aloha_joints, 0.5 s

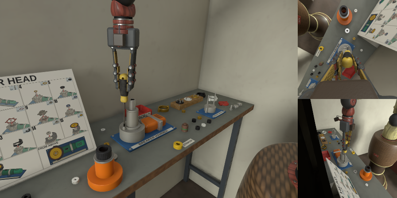R joints 8 10 28 87 0 55 -117, 604 -75 230, 0 0 -100, 94 34 0, 31. Torso joints 262. Camera 212 401 411, 49 -80 -36, -85 -53 3
[0.132, 0.182, 0.483, 1.517, 0.001, 0.954, -2.045, 0.23, 0.262]

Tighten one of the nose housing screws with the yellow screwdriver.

[0.129, 0.192, 0.481, 1.510, 0.002, 0.958, -0.810, 0.16, 0.262]
